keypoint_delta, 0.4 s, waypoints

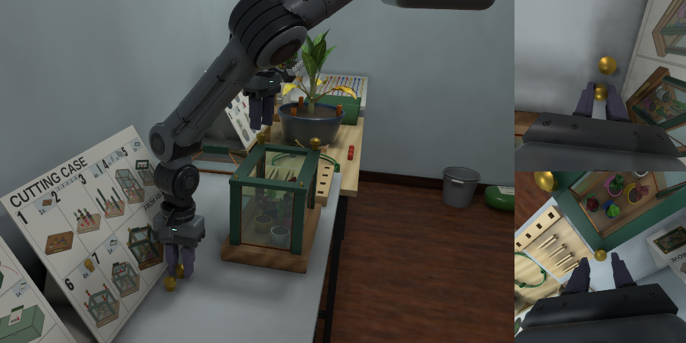R 19 322 1115, 0 100 0, -60 0 -80, 40. L -147 557 810, 0 100 0, -96 0 29, 25. Base. Camera 571, 1 38 93, 100 -3 0

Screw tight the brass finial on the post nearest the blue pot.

L544369508522500485477500516 B500500500
